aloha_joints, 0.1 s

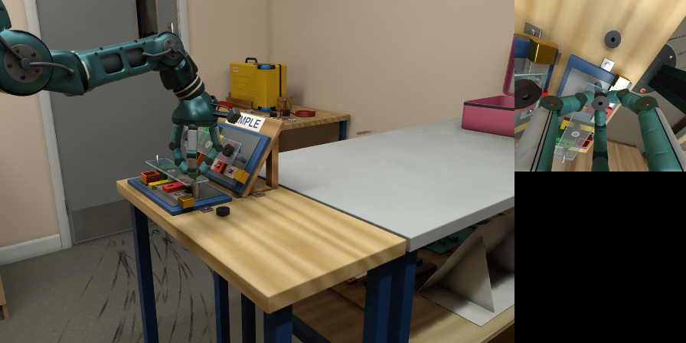R joints -14 23 76 -10 -65 -164, 546 98 928, -9 -1 -100, -100 2 9, 22, tips 0 -19 152, 17 10 152, -17 10 152. Torso joints 825. Base. Camera 173 -719 1192, 52 80 -29, 84 -55 -1
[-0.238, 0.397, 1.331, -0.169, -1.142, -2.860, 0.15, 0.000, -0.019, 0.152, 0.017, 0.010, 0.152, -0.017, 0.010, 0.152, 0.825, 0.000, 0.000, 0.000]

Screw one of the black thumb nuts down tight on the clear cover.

[-0.238, 0.397, 1.317, -0.170, -1.127, -2.857, 0.05, 0.000, -0.010, 0.147, 0.006, 0.002, 0.145, -0.006, 0.002, 0.146, 0.825, 0.000, 0.000, 0.000]
